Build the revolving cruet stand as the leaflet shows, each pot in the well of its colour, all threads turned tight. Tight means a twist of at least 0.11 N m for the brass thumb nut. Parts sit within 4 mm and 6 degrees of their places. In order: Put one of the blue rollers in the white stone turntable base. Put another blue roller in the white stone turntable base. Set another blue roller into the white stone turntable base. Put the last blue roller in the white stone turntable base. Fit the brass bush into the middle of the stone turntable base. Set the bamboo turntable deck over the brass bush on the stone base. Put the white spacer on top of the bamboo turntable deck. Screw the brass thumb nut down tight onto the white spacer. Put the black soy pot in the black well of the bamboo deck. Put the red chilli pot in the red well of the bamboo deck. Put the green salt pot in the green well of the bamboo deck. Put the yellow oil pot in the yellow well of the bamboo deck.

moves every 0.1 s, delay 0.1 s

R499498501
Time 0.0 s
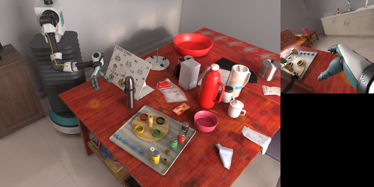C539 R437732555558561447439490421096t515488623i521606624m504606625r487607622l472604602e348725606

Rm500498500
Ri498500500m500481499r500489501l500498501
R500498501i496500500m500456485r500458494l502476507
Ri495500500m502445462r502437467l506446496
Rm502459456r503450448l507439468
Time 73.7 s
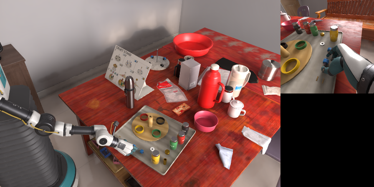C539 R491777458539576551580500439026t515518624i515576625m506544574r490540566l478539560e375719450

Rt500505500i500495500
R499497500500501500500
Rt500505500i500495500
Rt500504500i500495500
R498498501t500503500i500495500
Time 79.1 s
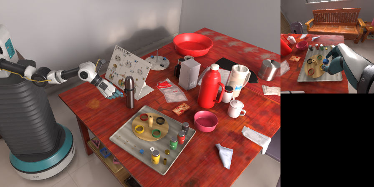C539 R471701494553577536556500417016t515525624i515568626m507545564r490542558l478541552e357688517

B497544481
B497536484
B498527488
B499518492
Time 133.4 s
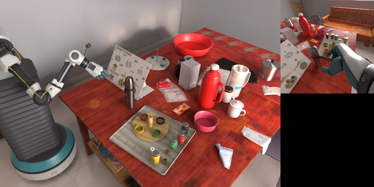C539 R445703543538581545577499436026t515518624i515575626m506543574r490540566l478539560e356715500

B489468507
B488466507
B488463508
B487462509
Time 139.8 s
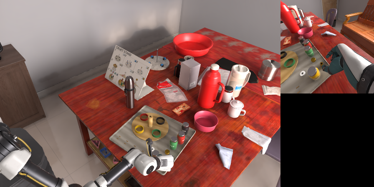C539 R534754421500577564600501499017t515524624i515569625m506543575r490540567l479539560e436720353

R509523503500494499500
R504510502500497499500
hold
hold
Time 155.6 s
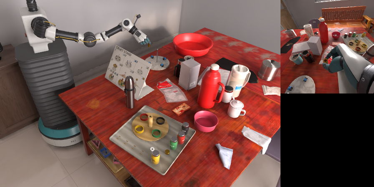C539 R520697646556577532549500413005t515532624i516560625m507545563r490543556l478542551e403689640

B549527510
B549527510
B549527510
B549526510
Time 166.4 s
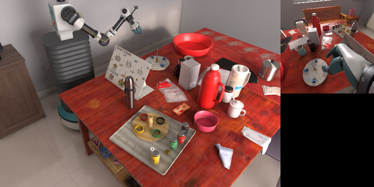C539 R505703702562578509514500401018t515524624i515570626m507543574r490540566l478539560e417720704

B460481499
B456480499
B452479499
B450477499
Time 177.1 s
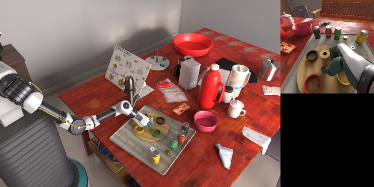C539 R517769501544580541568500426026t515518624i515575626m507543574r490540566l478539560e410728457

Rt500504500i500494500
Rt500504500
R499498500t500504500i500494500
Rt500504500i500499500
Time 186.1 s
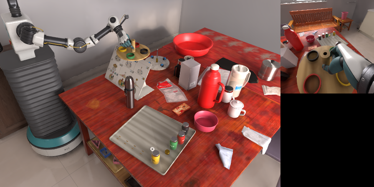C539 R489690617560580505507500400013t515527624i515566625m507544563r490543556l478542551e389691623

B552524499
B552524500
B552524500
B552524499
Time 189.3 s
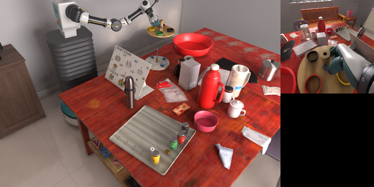C539 R546690707560580504506500400013t514527624i515566625m507544563r490543556l478542551e446691715

R494527496500502500500
R493532496
R493538496500502500500
R492542496500503500500
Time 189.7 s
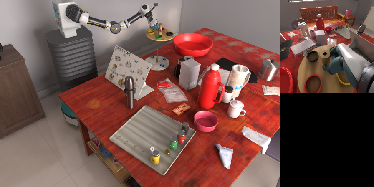C539 R544700706560580503505500400013t514527624i515566625m507544563r490543556l478542551e443697713

R492541496500503499500t504525492
R492539497501502499500
R494532497501502500500
R495525498
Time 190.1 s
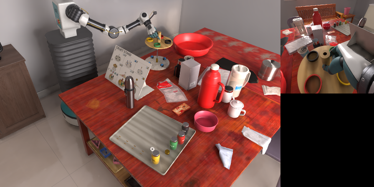C539 R542718704561579501501501400013t514527624i515566625m507544563r490543556l478542551e439706710

R496518499
R497513500
R498505500
hold
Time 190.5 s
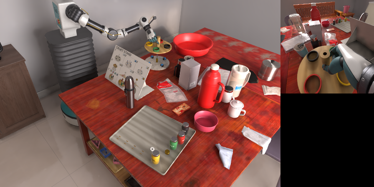C539 R541727704560580501500501400013t515527624i515566625m507544563r490543556l478542551e437709709

hold
R497501500499501499500
R496506499
R496512499499501499500
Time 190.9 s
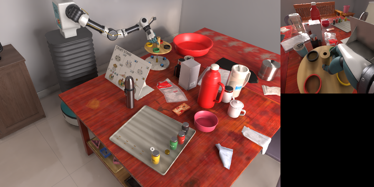C539 R541728704561579501500501400013t515527624i515566625m507544563r490543556l478542551e436710709

R497514499
R498518500
R498522500
R498526501
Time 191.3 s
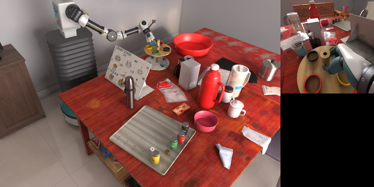C539 R541735703561579499499500400013t515527624i515566625m507544563r490543556l478542551e435712709

R498528500
R498526500
R498523500
R498518501
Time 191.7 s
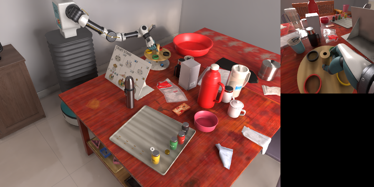C539 R541746703561579499499500400013t515527624i515566625m507544563r490543556l478542551e434713709

R498513501
R498509500
R498507500
R499503500
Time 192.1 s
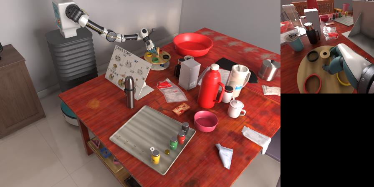C539 R541754703561579499499500400013t515527624i515566625m507544563r490543556l478542551e433713710

hold
hold
hold
R497499500
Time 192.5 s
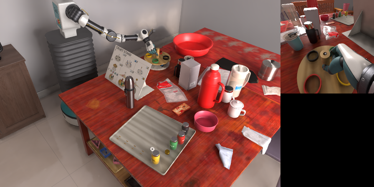C539 R541755703561579499499500400013t515527624i515566625m507544563r490543556l478542551e434713710

R496501499499499500500
R496502499
R498502500
hold
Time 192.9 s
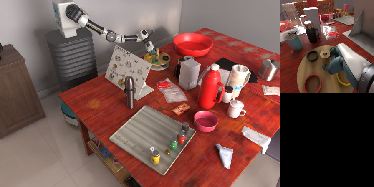C539 R540756703561579499500499400013t515527624i515566625m507544563r490543556l478542551e433714709

hold
R498496500
hold
hold
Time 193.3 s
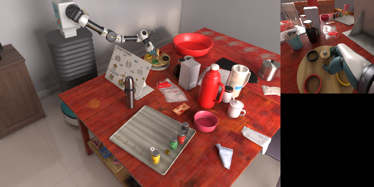C539 R541757703561579499500499400013t515527624i515566625m507544563r490543556l478542551e433713710

hold
R499500500501500500500
R499502500
R499503500
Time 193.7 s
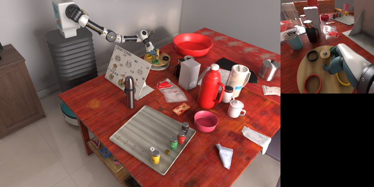C539 R540758703561579499500500400013t515527624i515566625m507544563r490543556l478542551e433713710

R498502500
hold
hold
hold
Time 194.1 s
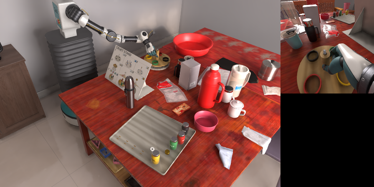C539 R541760703561579500500500400013t515527624i515566625m507544563r490543556l478542551e434713710

R499498500500501500500t503519494i503481494
Rt501507499i501493499
Rt500499500i500501500
Rt500497500i500503500
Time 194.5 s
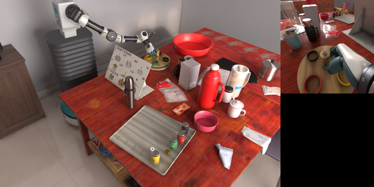C539 R541760703561579499499500400014t515527624i515566626m507544563r490543556l478542551e434712710

Rt500495500i500505500
R497497500t500490500i500510500m500499505r500498503l501498502
R493492500t500492500i500508500m500498507r500499503l501497503
R488486500t500496500m499498507r500498507l501498506
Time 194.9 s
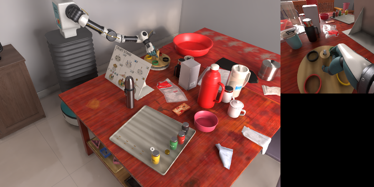C539 R541759703561579499499500400022t514521624i515573626m507544564r490543557l478541552e434712710

R486483500i500501500m499500506r500499505l500499505
R488484500t501500500m499501505r500500504
R493490500r500500502l500500502
Rr500500502l500500502
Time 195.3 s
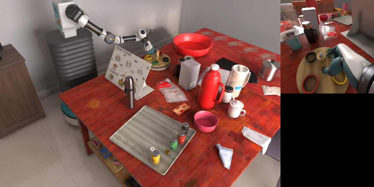C539 R536754703561579499499500400028t515517624i515577626m506543572r490541563l479539558e430718708

hold
Rr500499501
hold
Rt500499500i500501500r500500501
Rt500493501i500508501
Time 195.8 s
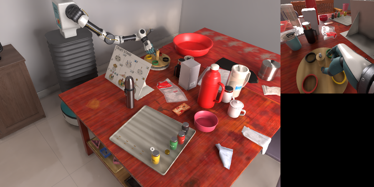C539 R536754703561579499499500400029t515517624i515578626m506543574r490540566l478539560e430718707

Rt500483501i500518500
Rt500476499i500524498
Rt500478498i501519497
hold
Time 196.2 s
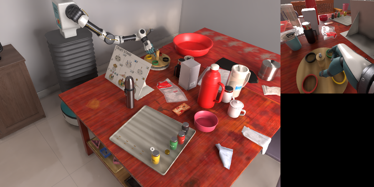C539 R536754703561579499499500400060t515497625i515600625m506543574r490540566l478539560e430718707

hold
hold
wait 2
R499483498500498503500t500513502i499486502
R501468496500497507500t500517500i499483498
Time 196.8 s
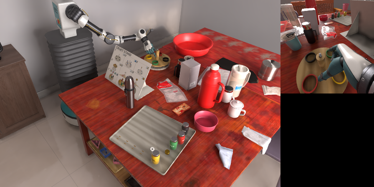C539 R536754703561579499499500400071t515488623i515605624m506543574r490540566l478539560e430718707

R503450493500496511500t500515498i500485496
R504443491500495513500t500510492i501488485
R504437489499494514500t500511486i501489485
R504438487499493514500t501510486i501490489
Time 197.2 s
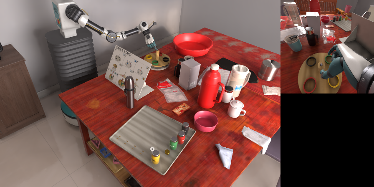C539 R537735700548588503505501400040t515508619i516581615m506543574r490540566l478539560e435713706

R506439483499493514500t501512490i501492496
R507443477498493514500t500504495i500497499
R508448470498494514500t500502498i500497500
R508457467498494512500t500501499i500498499
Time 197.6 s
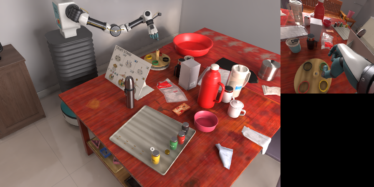C539 R539713692530595505515500401024t516519607i516573608m506543574r490540566l478539560e445698705

R508469469498495509500t501506499i501494498m500500498r500500498l501501498
R505480476499496505500t500501500i500498500m501500500r500499500l501500500
R502490487499498502500t501505499i501494499m500500499r500500498l500500499
Rt500500501i499502501m500500501r500500501l500500501
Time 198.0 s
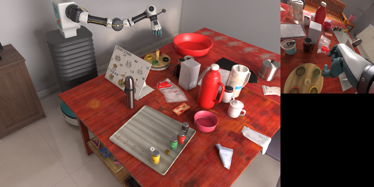C539 R542703681519598505521501402019t516522606i517569607m506543573r490540566l479539559e451684701

Rm500500501
R498498501500500500500i499504501
hold
hold
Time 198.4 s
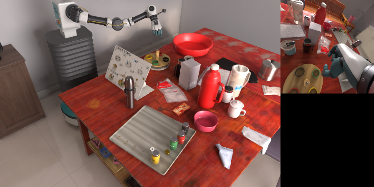C539 R542702681518598504521501402019t516523607i517571608m506543574r490540566l479539559e452683701

B499500500
B497498500
B493496499
B489494498
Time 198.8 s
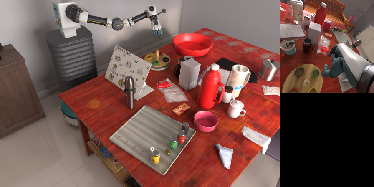C539 R542702680518598504521500402020t516522607i517571608m506543574r490540566l479539559e452683700

B484492498
B480490498
B477488497
B474487496
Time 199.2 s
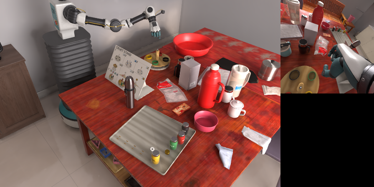C539 R538702672518598504520501402020t516522607i517571608m506543574r490540566l479539559e448683693

B470485496
B466483495
B464481495
B461480495
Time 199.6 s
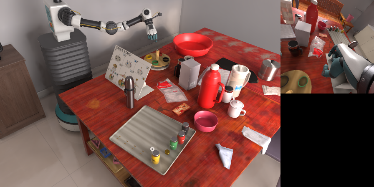C539 R530702657518598504519500402020t516522607i517571608m506543574r490540566l479539559e441683681

B458479495
B455478494
B453476493
B452475493
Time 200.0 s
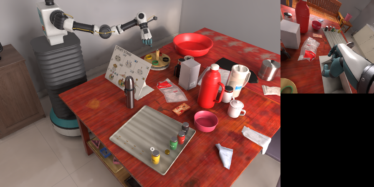C539 R519702637518598504518501402020t516522607i517571608m506543574r490540566l479539559e431683662

B450474493
B448474493
B447473493
B446473493
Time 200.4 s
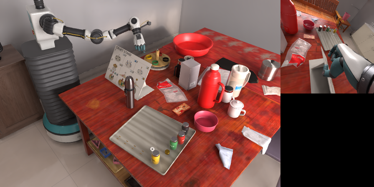C539 R506702613518598503515501401020t516522607i517571608m506543574r490540566l479539559e418683641

B445473493
B444472492
B445472492
B446472492
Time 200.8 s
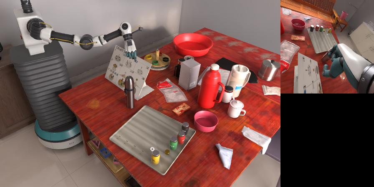C539 R491702588518598503513500401020t516522607i517571608m506543574r490540566l479539559e404683617

B446472493
B447473493
B447474493
B449475493
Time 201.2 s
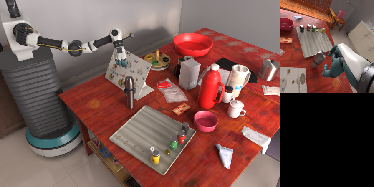C539 R475702563518598503511501401020t516522607i517571608m506543574r490540566l479539559e389683594

B451475494
B454476494
B456478494
B459479494
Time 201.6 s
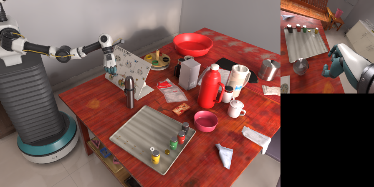C539 R461702541519598502510501400020t516522607i517571608m506543574r490540566l479539559e375682574

B461480495
B464482495
B467484495
B470485496
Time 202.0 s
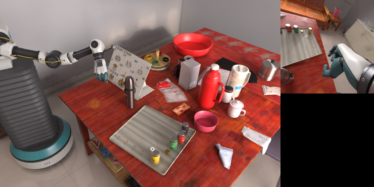C539 R449702524519598502508501400020t516522607i517571608m506543574r490540566l479539559e364682558

B474486497
B478488497
B482490497
B485492498
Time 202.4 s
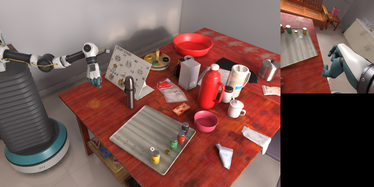C539 R442702512519598502507501400020t516522607i517571608m506543574r490540566l479539559e356682546

B489495499
B493497499
hold
B499498501
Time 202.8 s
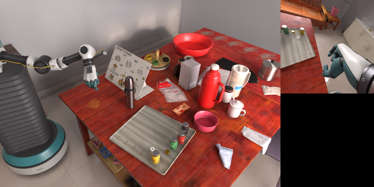C539 R438702508519598502507501400020t516522607i517571608m506543574r490540566l479539559e352682542

B500495503
B499490504
B499486506
B498482507
